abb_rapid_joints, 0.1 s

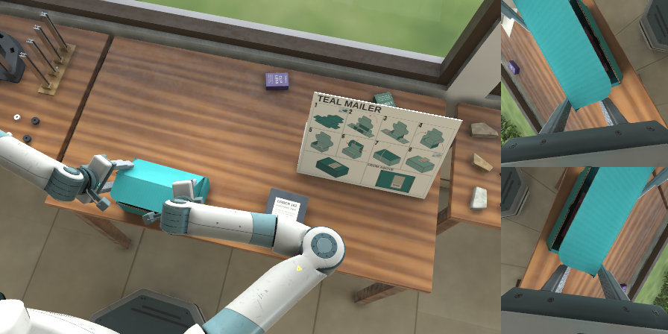R joints 81 38 -87 137 53 -90 -14, 533 -110 148, 48 12 -87, 80 34 49, 63. L joints 98 37 -108 137 54 -76 -4, 533 112 147, 47 -12 -87, -81 34 -48, 63. Torso joints 682. Base. Camera 198 -385 1368, 35 11 -93, 29 -96 0
T_ROB_R: MoveAbsJ [80.6,38.2,-87.4,136.8,53.0,-90.0,-14.3], vmax, fine, tool0;
T_ROB_R: g_MoveTo 63.4;
T_ROB_L: MoveAbsJ [98.3,36.6,-108.4,136.8,54.4,-75.7,-4.4], vmax, fine, tool0;
T_ROB_L: g_MoveTo 63.2;
Set_torso [681.6];
Set_base [0.0,0.0,0.0];

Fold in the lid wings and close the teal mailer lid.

T_ROB_R: MoveAbsJ [79.9,38.7,-86.2,132.3,63.8,-87.3,-18.1], vmax, fine, tool0;
T_ROB_R: g_MoveTo 62.6;
T_ROB_L: MoveAbsJ [98.0,37.2,-108.3,132.2,66.3,-71.1,-11.0], vmax, fine, tool0;
T_ROB_L: g_MoveTo 62.5;
Set_base [-0.2,0.0,0.0];
